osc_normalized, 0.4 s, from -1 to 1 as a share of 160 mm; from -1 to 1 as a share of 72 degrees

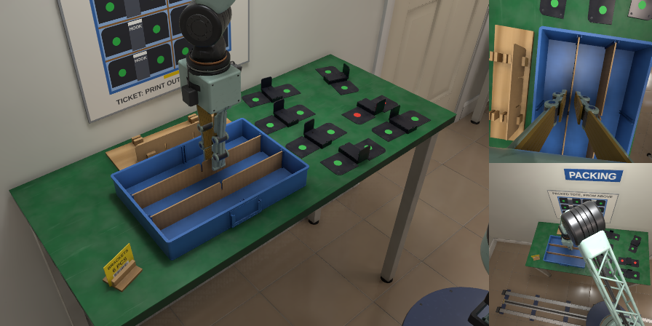R 631 466 55, 0 0 -100, -100 3 0, 22. Camera -104 962 758, 60 -48 -63, -63 -78 -1

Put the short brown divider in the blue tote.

[0.174, 0.006, 0.392, 0.000, 0.005, 0.001, 0.78]
